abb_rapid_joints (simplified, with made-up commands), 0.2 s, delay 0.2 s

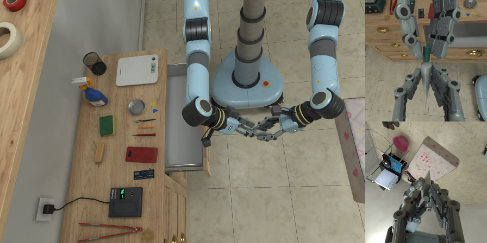R joints 68 1 39 45 -99 -116, 677 -89 1063, 4 70 -71, -81 -39 -43, 20. L joints 66 -13 34 -142 82 -81, 680 -59 1028, 11 -71 -69, -99 -3 -13, 16. Torso joints 484. Camera 950 -179 1878, -36 -16 -92, 0 99 -17
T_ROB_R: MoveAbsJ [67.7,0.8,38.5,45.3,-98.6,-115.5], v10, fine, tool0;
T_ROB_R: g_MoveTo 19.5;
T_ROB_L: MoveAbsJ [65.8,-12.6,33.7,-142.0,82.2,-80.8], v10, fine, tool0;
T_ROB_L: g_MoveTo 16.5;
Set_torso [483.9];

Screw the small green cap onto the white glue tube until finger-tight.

T_ROB_R: MoveAbsJ [67.5,0.7,38.8,45.2,-98.9,-161.5], v10, fine, tool0;
T_ROB_R: g_MoveTo 19.6;
T_ROB_L: g_MoveTo 14.0;
